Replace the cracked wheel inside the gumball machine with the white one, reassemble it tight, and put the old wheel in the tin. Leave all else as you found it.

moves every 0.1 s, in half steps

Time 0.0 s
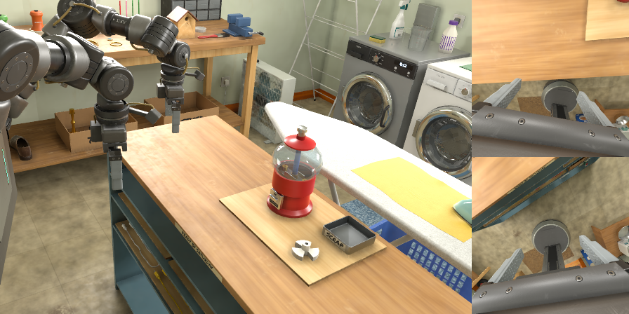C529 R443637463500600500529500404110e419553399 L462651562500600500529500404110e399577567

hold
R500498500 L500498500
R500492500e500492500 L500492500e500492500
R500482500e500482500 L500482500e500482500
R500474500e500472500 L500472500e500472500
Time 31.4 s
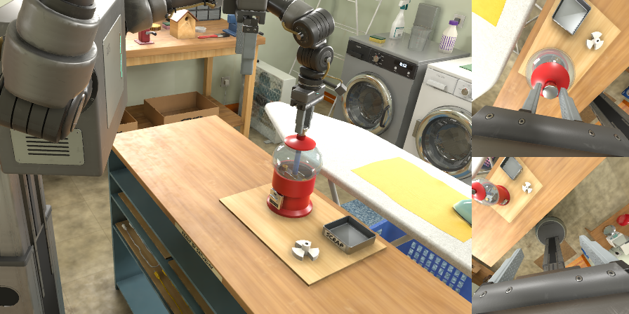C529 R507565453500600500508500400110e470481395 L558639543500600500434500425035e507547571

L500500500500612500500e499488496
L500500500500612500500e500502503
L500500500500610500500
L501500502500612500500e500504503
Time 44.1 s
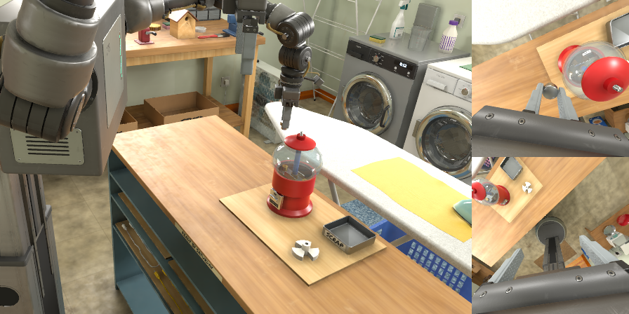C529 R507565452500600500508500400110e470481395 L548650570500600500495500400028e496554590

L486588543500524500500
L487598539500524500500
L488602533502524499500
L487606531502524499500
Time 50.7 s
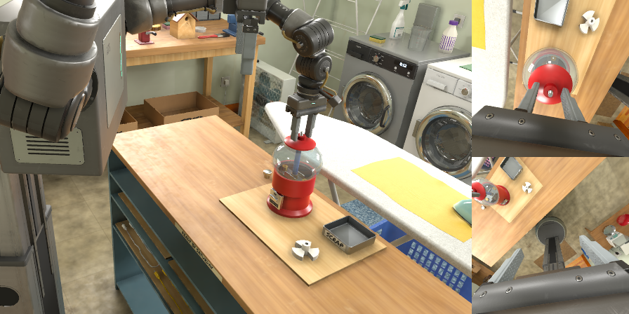C529 R507565453500600500508500400110e470481395 L557646543500600500417500444043e508553571

hold
hold
hold
hold
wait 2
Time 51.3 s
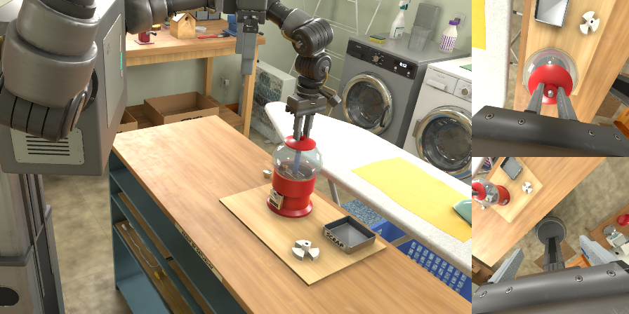C529 R507565453500600500508500400110e470481395 L557646543500600500417500444025e508553572

hold
L499488498
L499474498
L500450500
L497432497
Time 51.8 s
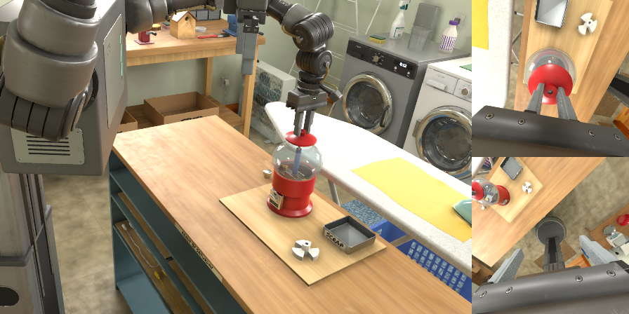C529 R507565453500600500508500400110e470481395 L558641543500600500417500444025e507549572

L493432488
L487446474
L479474458
L471500441e508494481
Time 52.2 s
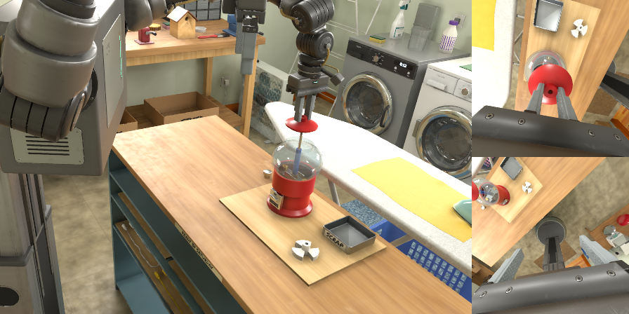C529 R507565453500600500508500400110e470481395 L555630538501600500417500444025e506543571

L466520432e511502478
L465528428
L463536429
L465544431
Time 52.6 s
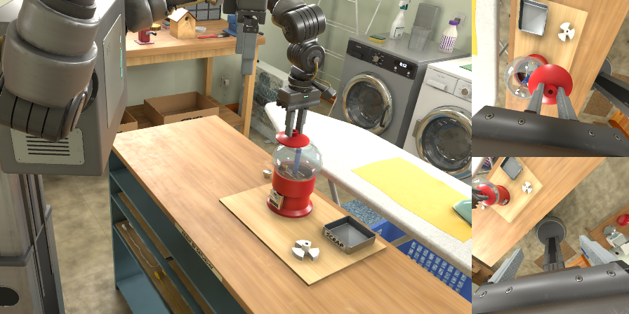C529 R507565453500600500508500400110e470481395 L547636523500600500417500444025e509545566

L466556432
L468564436
L469572440
L469578443
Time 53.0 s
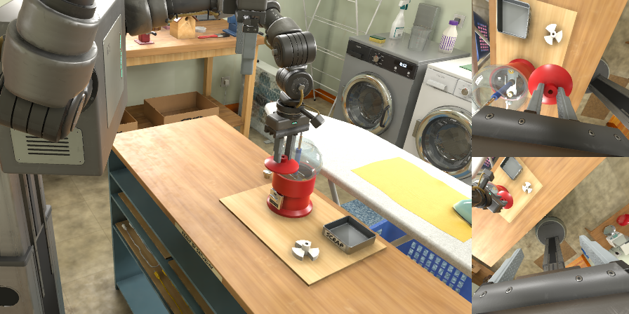C529 R507565453500600500508500400110e470481395 L540649509500600500417500444025e514555558

L470582444e519556454
L472584443e517558451
L472586443e516564446
L471584446
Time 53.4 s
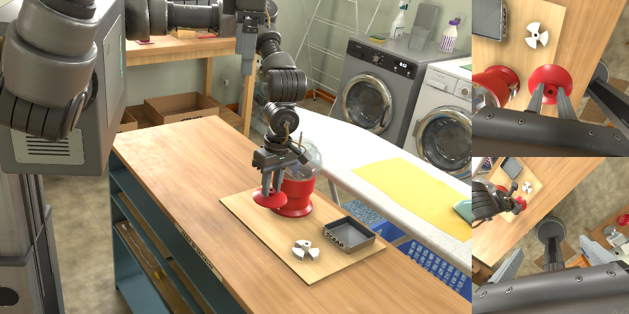C529 R507565453500600500508500400110e470481395 L534668497500600500417500444025e517569547

L473580445
L470582444
L473576447
L476568455
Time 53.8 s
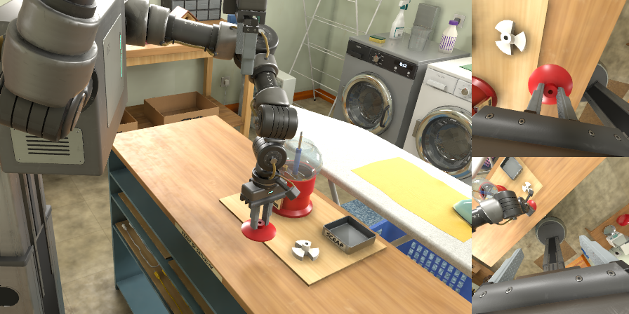C529 R507565453500600500508500400110e470481395 L528686485500600500417500444025e517583536

L481556464e495540455
L483544470
L489526480
L494516489
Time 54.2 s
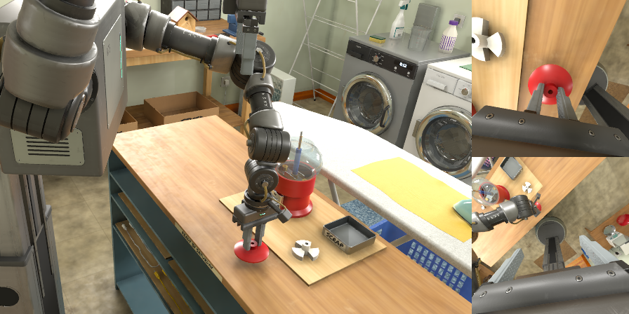C529 R507565452500600500508500400110e470481395 L525696479500600500417500444025e516591528

L496506495
hold
hold
hold
L501504502
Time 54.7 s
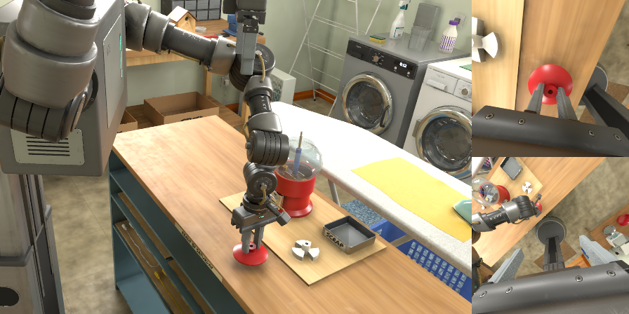C529 R507565453500600500508500400110e470481395 L525697478500600500417500444025e516592528

L501510502
L498516501
L498520501
L498518501
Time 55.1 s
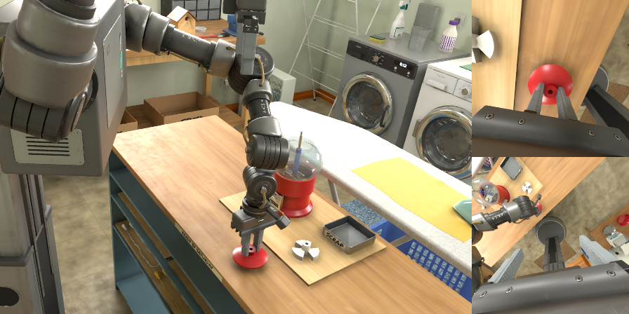C529 R507565453500600500508500400110e470481395 L525700479500600500417500444025e515594527

L500512500500500500518
L499506498
hold
hold
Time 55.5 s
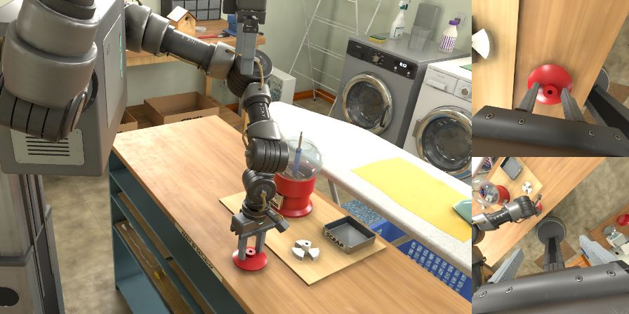C529 R507565453500600500508500400110e470481395 L525702478500600500417500444043e515595527

hold
hold
L501488502
L503472503500498500506
L511454514
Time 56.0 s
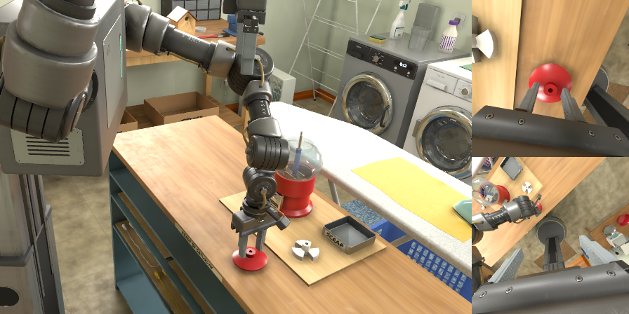C529 R507565453500600500508500400110e470481395 L525699479500600500418500443043e515594528

L523440528502500499516
L536426541e511436542
L542420551501500502509e509430546
L545418556e506430549
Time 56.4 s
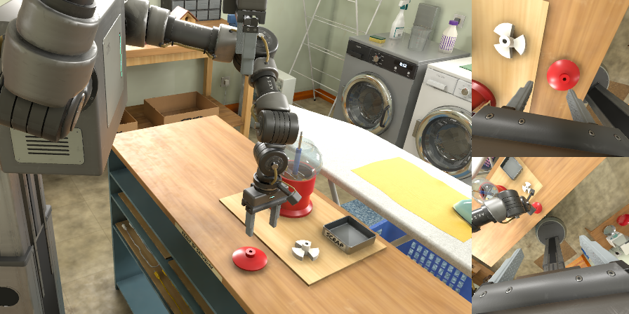C529 R507565453500600500508500400110e470481395 L532684487501600500418501443068e518581536

L545418556500500500510e503436549
L547416555500500500500e499434547
L546418553500500500509e496434542
L544420554
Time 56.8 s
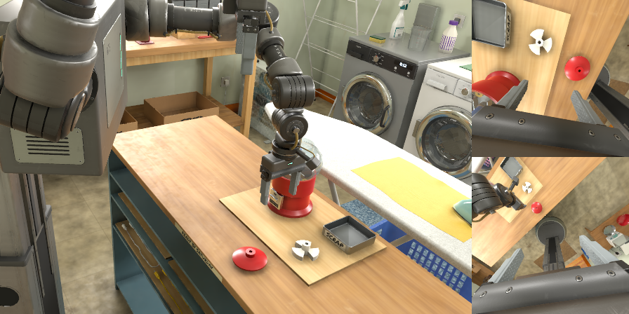C529 R507565453500600500508500400110e470481395 L541666499501600500418501443087e517567546

L544422557501500502508
L541430560
L538440562500500500506
L531450567
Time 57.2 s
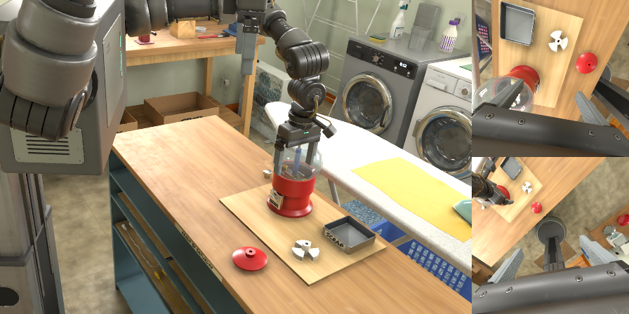C529 R507565452500600500508500400110e470481395 L550651511500600500418500443101e515556555

L526462574500500500504
L522478578
L517488581e483484539
L512496578
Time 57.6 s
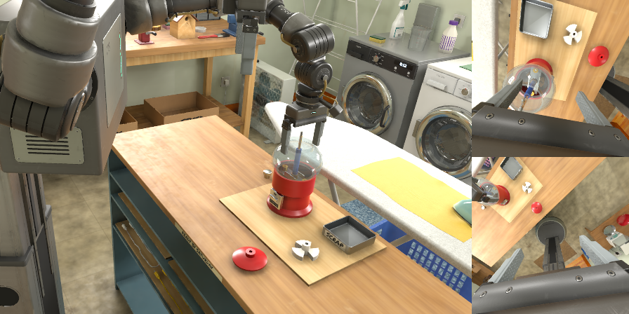C529 R507565453500600500508500400110e470481395 L555645528500600500418500443105e511552564

L510498569500500500504
L508500558
L507500546
L504500530
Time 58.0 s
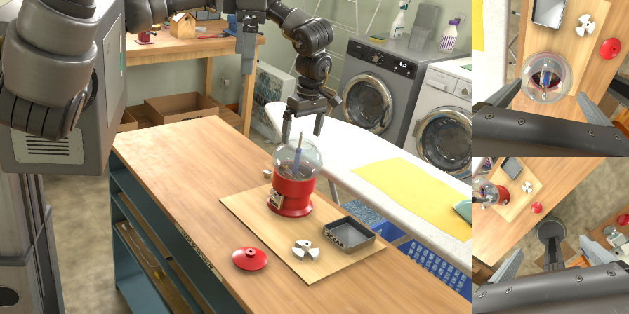C529 R507565453500600500508500400110e470481395 L557645541500600500418500443109e508552570

L503500516
L501500507
hold
hold
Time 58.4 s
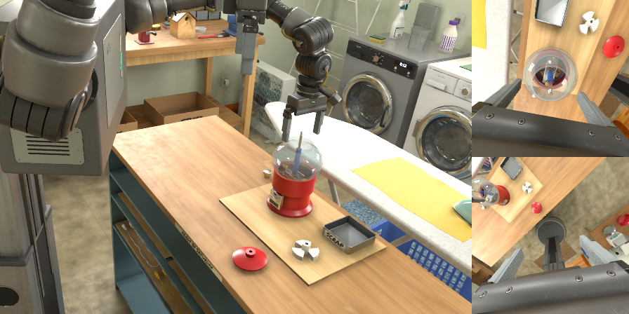C529 R507565453500600500508500400110e470481395 L557645543500600500418500443109e508552572

hold
hold
L502506499
L502514499
L500524500
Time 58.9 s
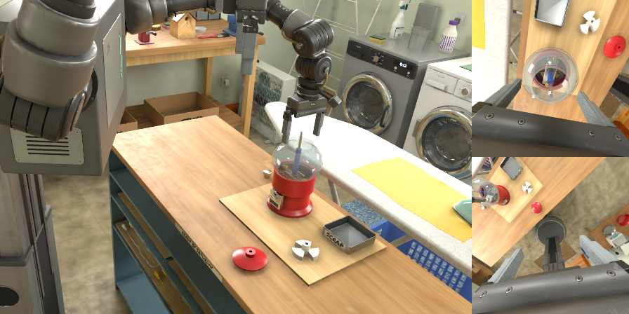C529 R507565453500600500508500400110e470481395 L558647543500600500418500443109e508553571

L500532500
L500528500
L497520500
hold
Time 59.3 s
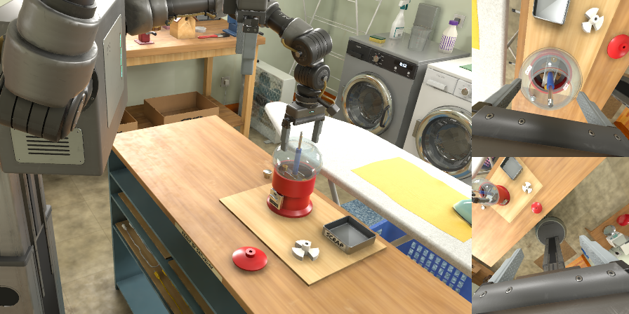C529 R507565453500600500508500400110e470481395 L557653543500600500418500443109e509557571

hold
L500498500
L500500500500500500469
hold
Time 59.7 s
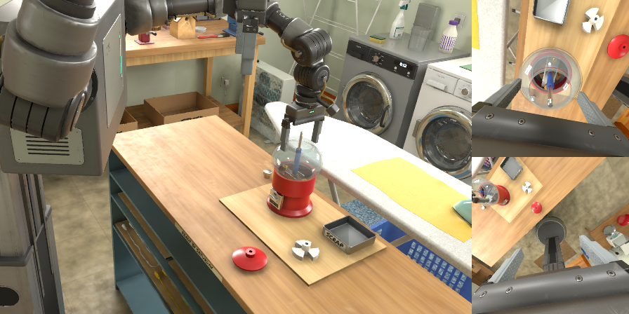C529 R507565453500600500508500400110e470481395 L557652543500600500418500443109e509557571

hold
hold
hold
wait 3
L500492500
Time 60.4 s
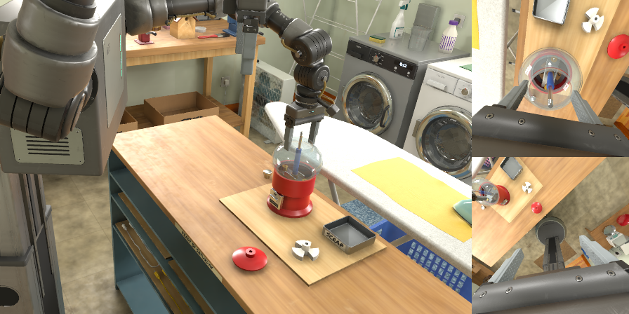C529 R507565453500600500508500400110e470481395 L557653543500600500418500443083e509557571

L500484500
L500470500
L500456500
L499438498
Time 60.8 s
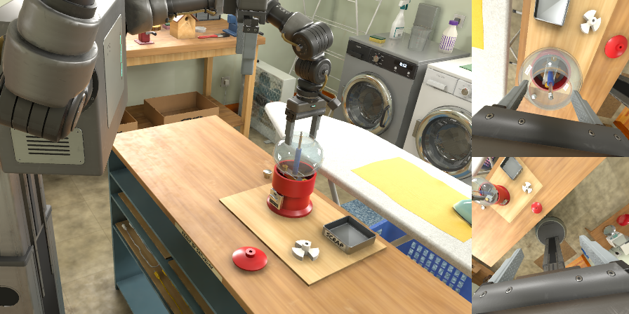C529 R507565453500600500508500400110e470481395 L558647543500600500418500443083e508553572

L499424498e489448499
L500412500e486440496
L499406498e485440494
L499404498e484440493
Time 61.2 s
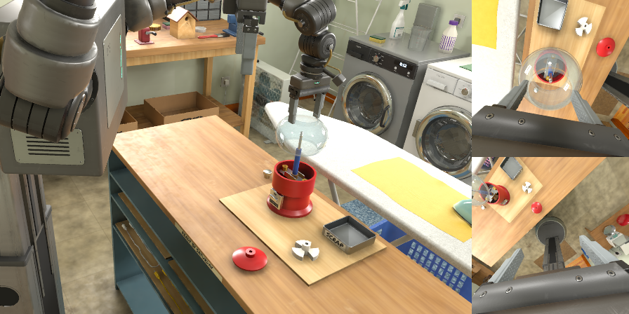C529 R507565453500600500508500400110e470481395 L557629543500600500418500443083e505542571

L496408498e480430485
L489420499e477436490
L479434496e477452500
L469454497e477468513
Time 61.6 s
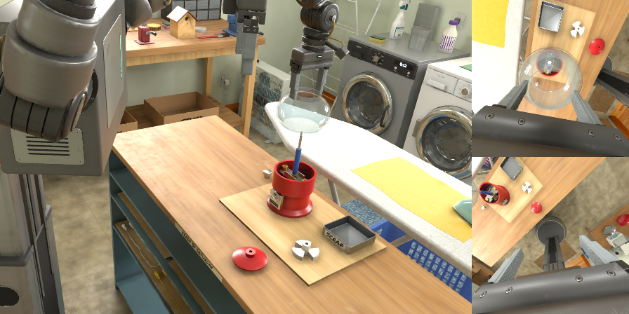C529 R507565452500600500508500400110e470481395 L555612543500600500418500443083e501529570

L461470496e474470519
L453486497500500500500e471472521
L452494498e472480526
L451508503e477496535
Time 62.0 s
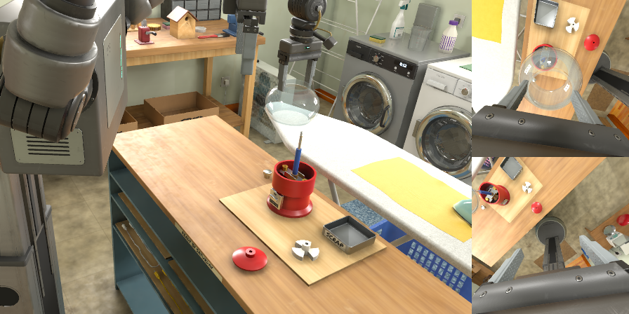C529 R507565453500600500508500400110e470481395 L546608542500600500418500443083e495524575

L451524509e480510539
L451544519e483522545
L450558528e482532551
L451572535e484548554
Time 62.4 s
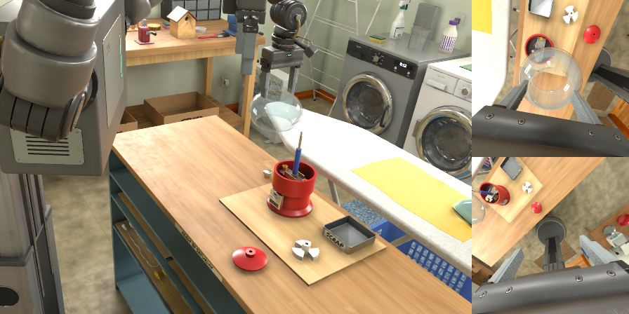C529 R507565453500600500508500400110e470481395 L535616546500600500418500443083e491528584

L449584539
L449586542
L450586540
L449588539
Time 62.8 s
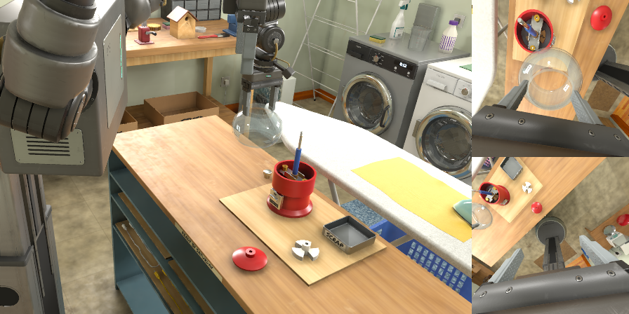C529 R507565453500600500508500400110e470481395 L525635555500600500418500443083e487540596

L449588539
L449588542e473574545
L450586540e468580544
L449588542e465576539
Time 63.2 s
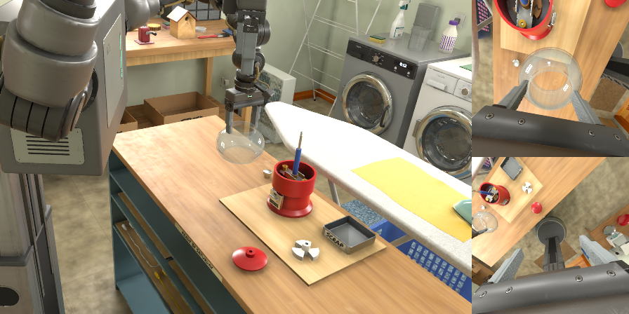C529 R507565453500600500508500400110e470481395 L514654563500600500418500443083e481556605

L450588540e457574540
L453580538e460568533
L457570532e464552522
L466556525e473532517
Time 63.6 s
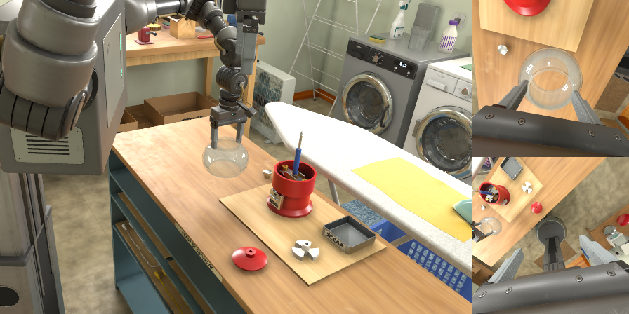C529 R507565453500600500508500400110e470481395 L504672571500600500418500443083e473570612

L474544521
L483528514
L489516506
L494506502
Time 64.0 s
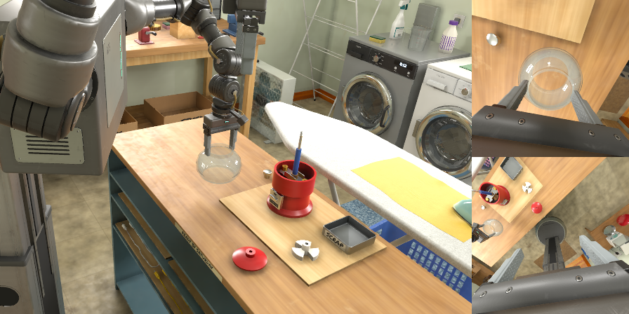C529 R507565453500600500508500400110e470481395 L500680575500600500418500443083e470574614

hold
L500498500
hold
L500500500
L500504500
L500508500
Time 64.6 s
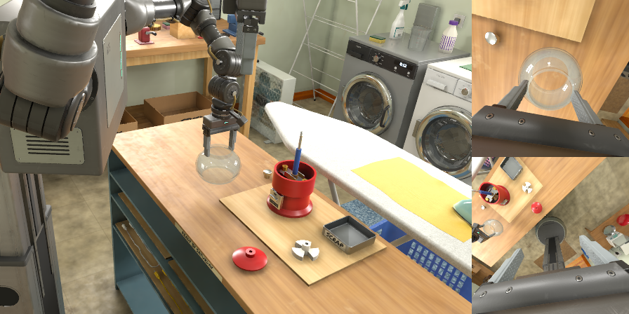C529 R507565453500600500508500400110e470481395 L500680575500600500418500443083e469574614

L500516500
L500520500
L500518500
L500512497500500500527
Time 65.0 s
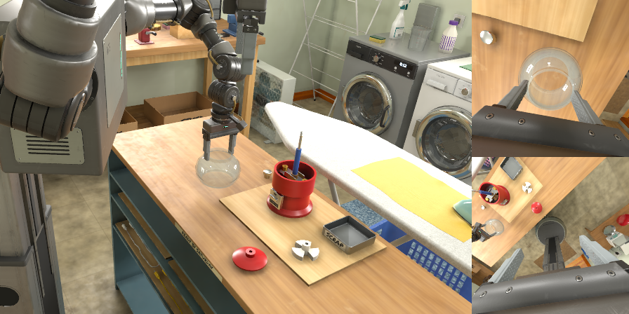C529 R507565453500600500508500400110e470481395 L500684575500600500418500443083e470576613

hold
L500500500
hold
hold
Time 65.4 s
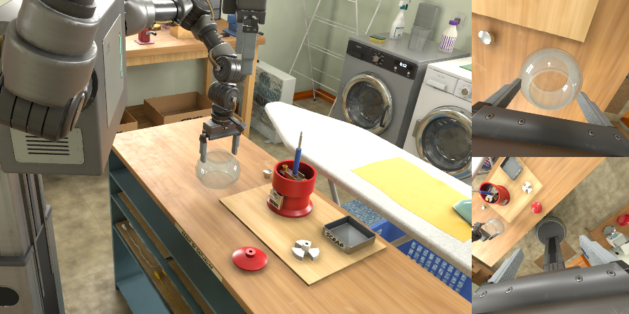C529 R507565453500600500508500400110e470481395 L500685575500600500418500443110e471577613

hold
L499488498
L503474497500500500494
L515456490
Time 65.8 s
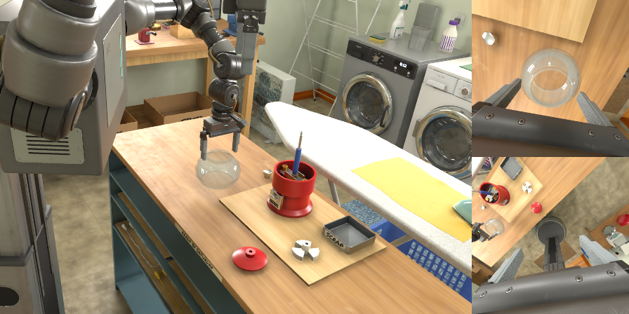C529 R507565453500600500508500400110e470481395 L500681575500600500418500443104e470576613

L529442482500500500481
L551432471
L568428463500500500488
L575428459
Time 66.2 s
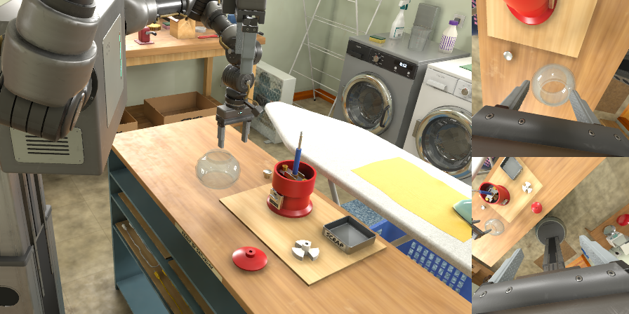C529 R507565453500600500508500400110e470481395 L512667568500600500418500443079e476569610

L575428459501500502487
L574426458
L574426458500500500487
L572428459e546450449
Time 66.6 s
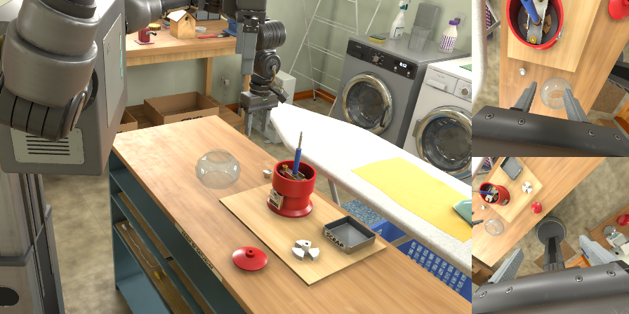C529 R507565453500600500508500400110e470481395 L528651559500600500418500443052e487560601

L571430460500500500491e548436438
L569436462e542442440
L568444463502500499494
L560460466
